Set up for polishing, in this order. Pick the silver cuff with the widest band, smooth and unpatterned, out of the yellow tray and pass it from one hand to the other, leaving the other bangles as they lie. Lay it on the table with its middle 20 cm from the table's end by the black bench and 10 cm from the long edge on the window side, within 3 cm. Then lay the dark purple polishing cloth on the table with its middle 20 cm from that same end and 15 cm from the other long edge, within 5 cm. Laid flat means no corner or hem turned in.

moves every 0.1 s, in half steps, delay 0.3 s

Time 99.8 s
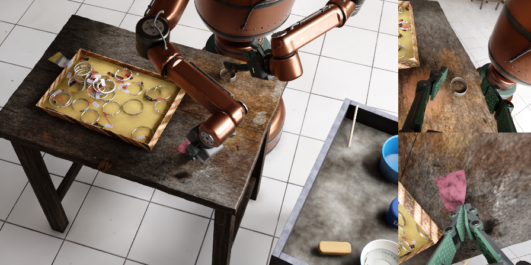C554 R491862491473591531558542430005e463790547 L530838572451557565580500561072e617792599

R500484472
R499476463497500499519
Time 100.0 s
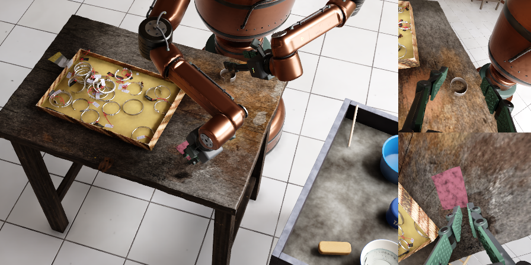C554 R491862490473591531557541429014e465790546 L530838572451557565580500561072e617792599

R497460464493500497500
R498444471490500495522
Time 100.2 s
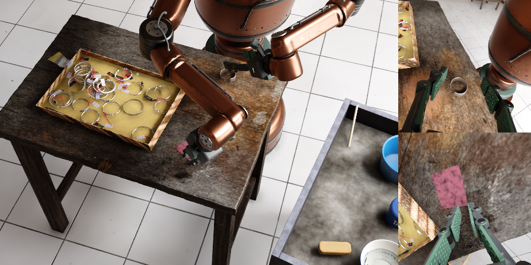C554 R491862488473591531557541429021e465790546 L530838572451557565580500561072e617792599

R499428479488500491500
R499420487487500489517
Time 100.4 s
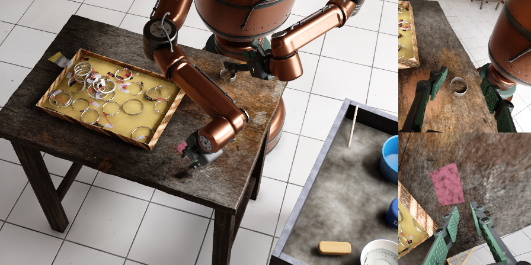C554 R491860485473591531557541429031e468790545 L530838572450557565580500561072e617792599

R500418488487500489500
R501418490487500489500
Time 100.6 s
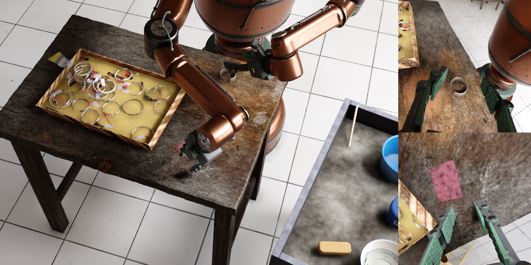C554 R490856483474592529558538428047e469789545 L530838572450557565580500561072e617792599

R502428492489500490500
R501444495490500492500
